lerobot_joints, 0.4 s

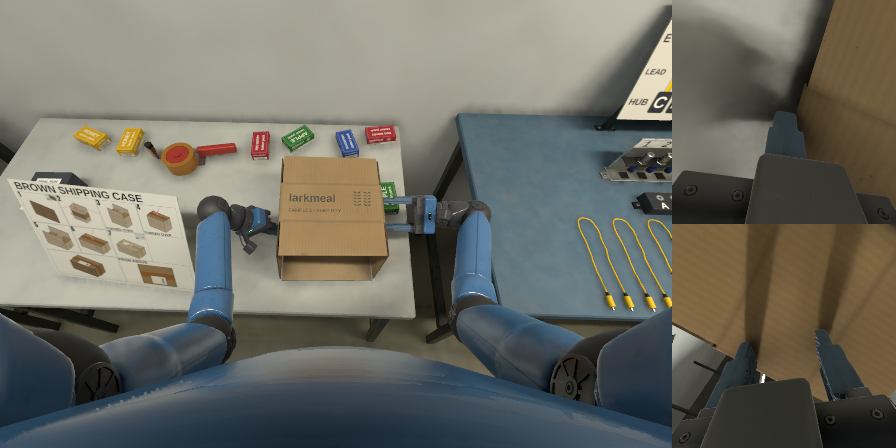R joints 19 16 62 80 -101 34, 516 -137 926, 9 99 -13, -75 -1 -66, 61. L joints 12 9 78 35 -84 -5, 526 177 811, 19 -54 -82, 10 -82 56, 0. Torso joints 732. Base. Head 0 61. Camera 96 0 1639, 48 0 -88, 0 -100 0
{"right_j1.pos": 18.8, "right_j2.pos": 16.0, "right_j3.pos": 61.9, "right_j4.pos": 79.9, "right_j5.pos": -101.5, "right_j6.pos": 34.1, "right_grip.pos": 65, "left_j1.pos": 11.5, "left_j2.pos": 9.4, "left_j3.pos": 78.2, "left_j4.pos": 34.7, "left_j5.pos": -83.7, "left_j6.pos": -5.1, "left_grip.pos": 0, "t1.pos": 731.8, "forward.pos": 0.0, "left.pos": 0.0, "turn_left.pos": 0.0, "pan.pos": 0.0, "tilt.pos": 61.4}

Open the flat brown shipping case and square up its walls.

{"right_j1.pos": 18.9, "right_j2.pos": 16.4, "right_j3.pos": 58.8, "right_j4.pos": 81.6, "right_j5.pos": -100.3, "right_j6.pos": 20.0, "right_grip.pos": 65, "left_j1.pos": 14.9, "left_j2.pos": 0.7, "left_j3.pos": 89.9, "left_j4.pos": 39.3, "left_j5.pos": -73.7, "left_j6.pos": 1.0, "left_grip.pos": 23, "t1.pos": 731.8, "forward.pos": 0.1, "left.pos": 0.1, "turn_left.pos": 0.0, "pan.pos": 0.1, "tilt.pos": 61.3}
